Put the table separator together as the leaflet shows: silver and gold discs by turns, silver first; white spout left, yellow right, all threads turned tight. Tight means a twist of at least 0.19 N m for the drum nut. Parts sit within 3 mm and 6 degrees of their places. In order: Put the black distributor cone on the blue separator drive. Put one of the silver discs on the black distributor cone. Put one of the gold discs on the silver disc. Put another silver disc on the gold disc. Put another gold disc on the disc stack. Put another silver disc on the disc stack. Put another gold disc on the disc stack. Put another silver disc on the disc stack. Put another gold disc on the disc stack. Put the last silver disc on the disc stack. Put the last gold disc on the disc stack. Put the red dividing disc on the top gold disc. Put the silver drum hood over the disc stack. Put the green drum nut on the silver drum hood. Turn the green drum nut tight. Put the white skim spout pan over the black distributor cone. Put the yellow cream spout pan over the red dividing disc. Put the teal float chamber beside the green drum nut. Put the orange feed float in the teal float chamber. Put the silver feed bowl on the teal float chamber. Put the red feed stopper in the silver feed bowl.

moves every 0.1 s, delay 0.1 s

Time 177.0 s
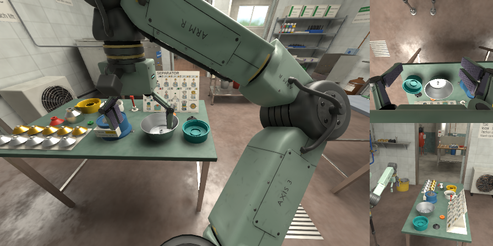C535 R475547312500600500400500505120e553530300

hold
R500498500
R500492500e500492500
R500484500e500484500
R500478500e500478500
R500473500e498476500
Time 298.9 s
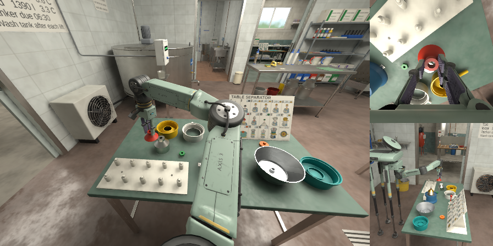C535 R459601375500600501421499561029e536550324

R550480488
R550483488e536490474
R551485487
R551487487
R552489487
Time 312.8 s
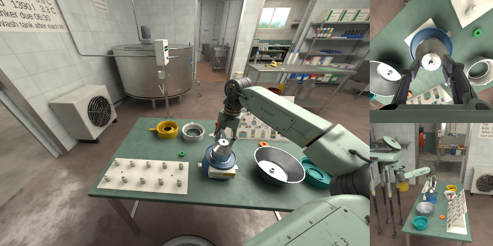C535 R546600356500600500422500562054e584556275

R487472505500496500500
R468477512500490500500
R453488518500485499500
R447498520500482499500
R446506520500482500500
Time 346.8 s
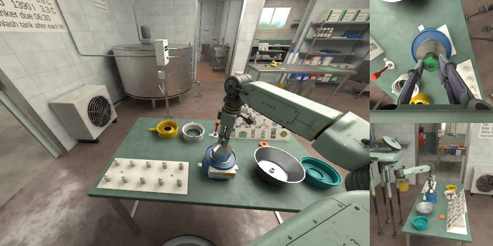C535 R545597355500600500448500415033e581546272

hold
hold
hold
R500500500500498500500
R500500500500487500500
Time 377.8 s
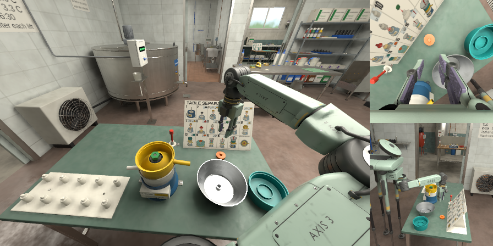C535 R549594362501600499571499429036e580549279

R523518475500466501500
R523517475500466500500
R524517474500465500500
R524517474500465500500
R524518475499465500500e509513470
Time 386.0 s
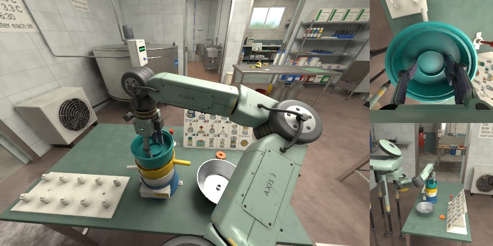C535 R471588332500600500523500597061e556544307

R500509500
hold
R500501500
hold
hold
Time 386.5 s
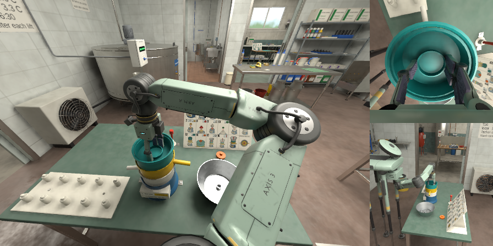C535 R471591332500600500523500597061e557545308

R500501500500500500512
hold
hold
hold
hold
hold
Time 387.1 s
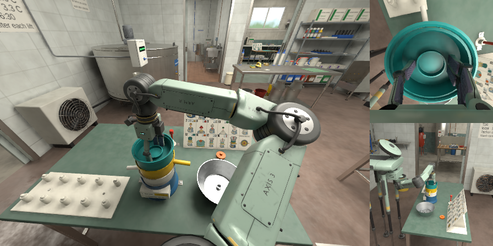C535 R471592332500600500523500597073e557545308

R500492500
R500480500
R502466501
R505455502
R516458508
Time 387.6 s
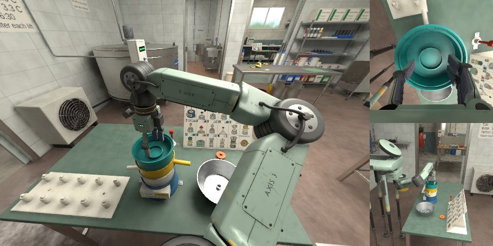C535 R472578332499600501523500597074e555540306

R531473515
R543491521
R547507522
R547517522
R547522522
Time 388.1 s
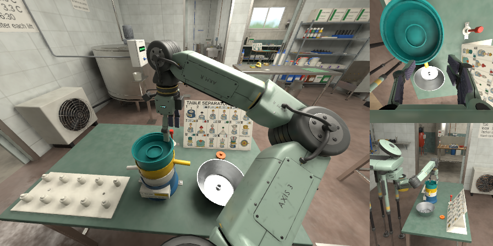C535 R492575342499600500523500597074e565546299

R544525521500500499500e520509480
R544527520e519506478
R544528520e517512483
R541529519e515518488
R541530520e512508485
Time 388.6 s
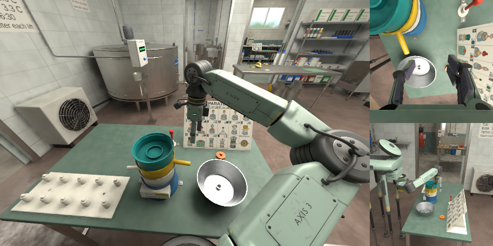C535 R515589353500600500523500597074e575553291

R542530520e510505486
R542530519
R540531519
R540533519
R540534519
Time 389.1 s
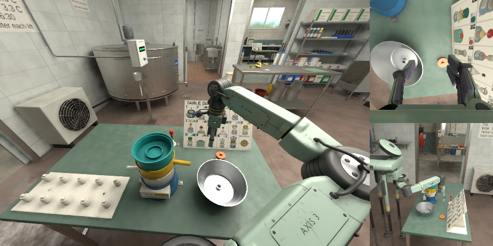C535 R536606363500600500523500597073e580561286

R537534518
R536536517
R528533513
R519528509
R509519505
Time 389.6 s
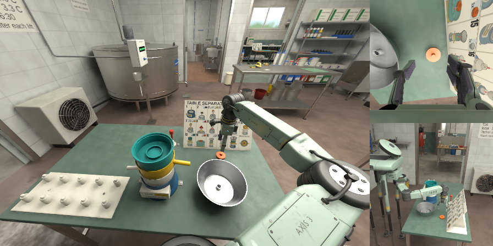C535 R552623371500600500523500597074e582570286

R503508502
hold
hold
R499504500500499500463
R500508500
R500510500
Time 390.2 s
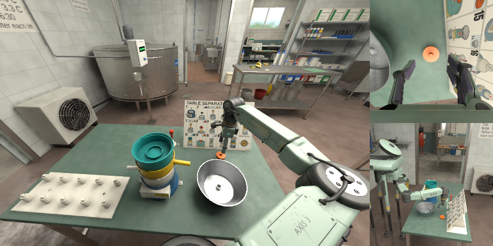C535 R553626372500600500522500598072e583572286

R500509500
R500509500
R500511500
R500515500
R500519500
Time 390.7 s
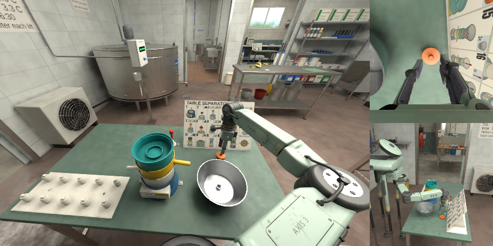C535 R553631372500600500522500598036e583574286

R500521500
R500520499
R499513499
hold
hold
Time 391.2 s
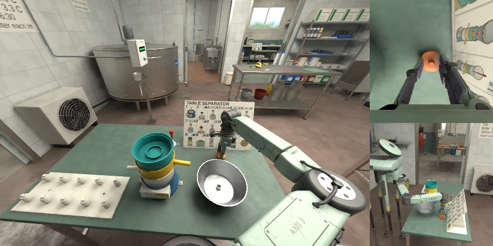C535 R553640371500600500522500598037e583579286

hold
R500500500500500500472
hold
hold
hold
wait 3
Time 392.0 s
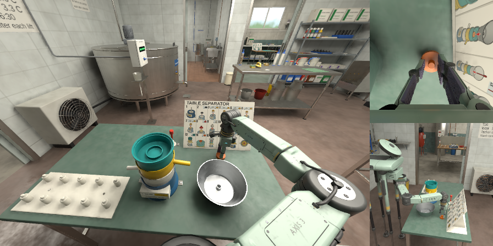C535 R553640371500600500522500598021e583579286

hold
hold
hold
hold
hold
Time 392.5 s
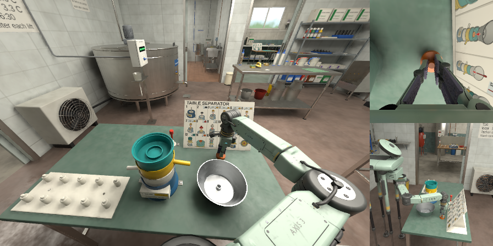C535 R553640371500600500522500598014e583579286

R500492500
R500478500
R498463500
R495452498
R491446496
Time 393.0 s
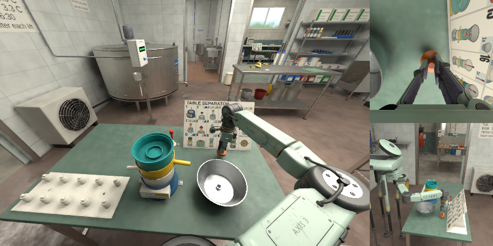C535 R552627371500600500522500598014e583572286

R486444493
R480446491
R475450488
R470455486
R465458484
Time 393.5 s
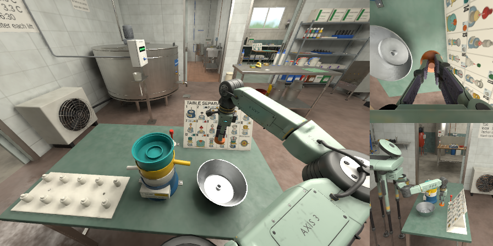C535 R541599366500600501522499598014e579557286

R461463482
R458466481
R456471480
R454475479
R452479478
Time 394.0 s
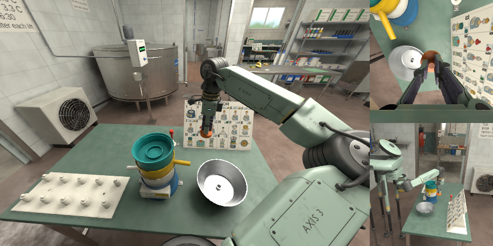C535 R519582355500600500522500598014e574546288

R451481477
R451483477
R450484477
R449486477e480491519
R449489477e479497525
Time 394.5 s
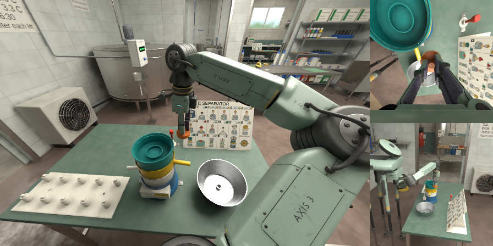C535 R493573343500600500522500598014e565537294

R449496477e478497524
R451503477e477503528
R461512481e482508524
R475520488e490508516
R489519495e497506507
